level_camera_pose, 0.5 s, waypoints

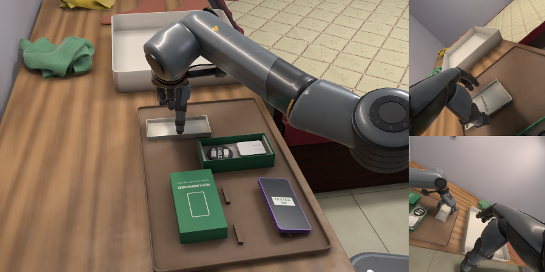R 158 227 894, 0 100 0, -99 0 12, 96, tips 17 -13 122, 29 106 123, 6 107 125, -18 107 121. L -49 504 770, 0 100 1, 13 1 -99, 69, tips 17 -4 124, 28 -90 125, 6 -90 124, -13 -41 66. Base. Camera 547, 1 59 81, 100 -1 0
R540557474500600500401500512096t500500500i500500500m500500500r500500500 L488626443500600501513501401069t500500500i500500500m500500500r500500500 B500500500

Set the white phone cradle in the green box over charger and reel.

L488629442500600501512501401072t500501500i500499500m500499501r500499500 B501500500
